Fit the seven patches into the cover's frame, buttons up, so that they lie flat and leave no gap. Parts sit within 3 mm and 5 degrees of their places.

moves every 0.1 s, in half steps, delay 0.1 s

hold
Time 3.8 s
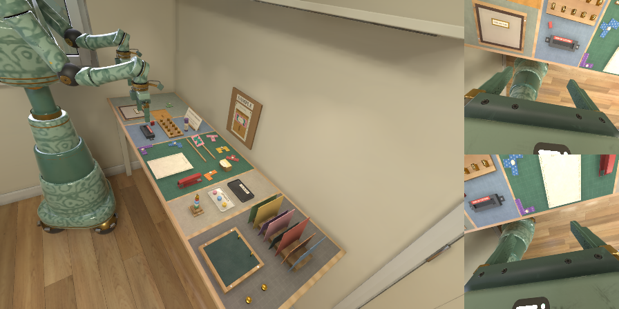C536 R414626483501600500556500417110e342589482 L368617559500600501556500417110e298575574

Le502498508
Le505492524
R500498500 Le505488532
L498498501
hold
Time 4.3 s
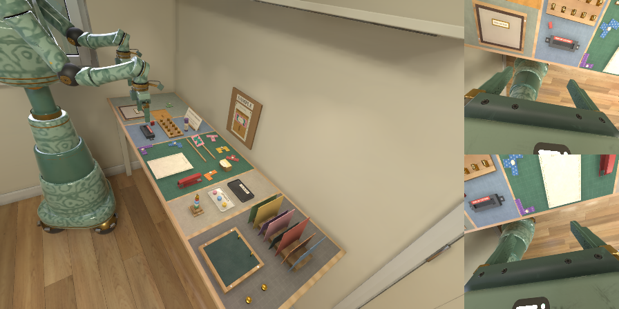C536 R414626483501600500556500417110e343589482 L368617559500600501556501417110e299574578

hold
hold
hold
B500499499
B503495491
B508488477
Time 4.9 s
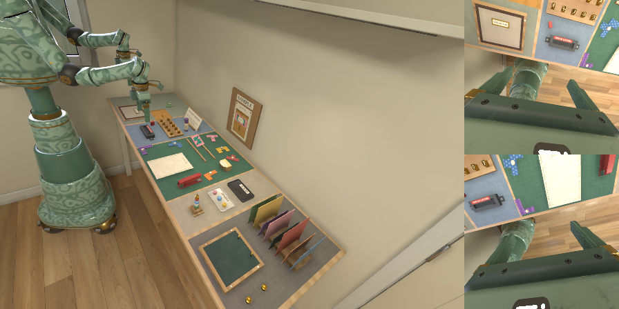C536 R414626483501600500556500417110e343589482 L368617559500600501556500417110e299574579

B512480462
B516472449
B520465438
B522461430
B522459425
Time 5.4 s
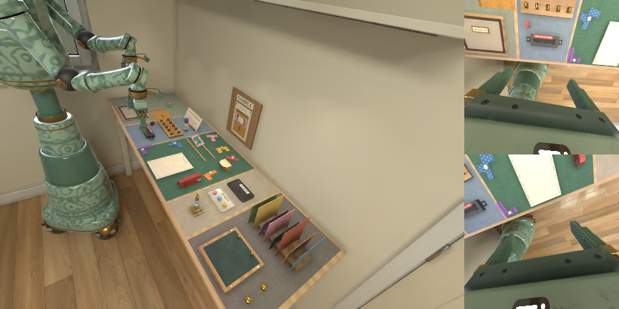C536 R420626457501600500543499410110e349589466 L385617539501600500544500410110e320574568

B522459425
B522460428
B521463434
B518469444
B514476456
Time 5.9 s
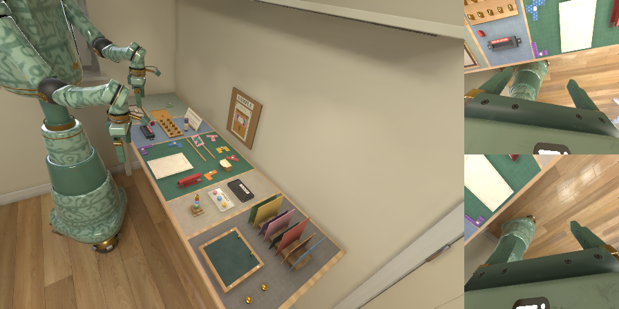C536 R420626408500600500518500402110e354589435 L408617496500600501518501402110e353574542

B509484470
B504493486
hold
hold
hold
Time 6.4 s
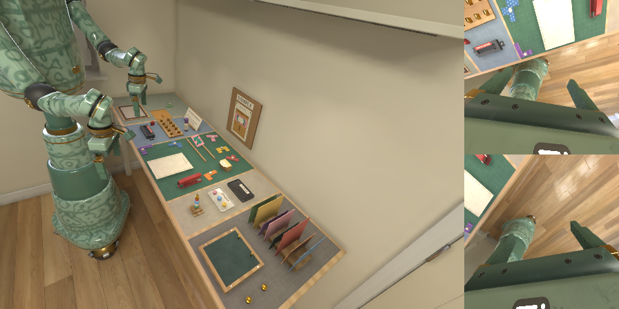C536 R417626391500600500508500400110e354589425 L413617480501600501509501400110e363574531

hold
hold
hold
hold
hold
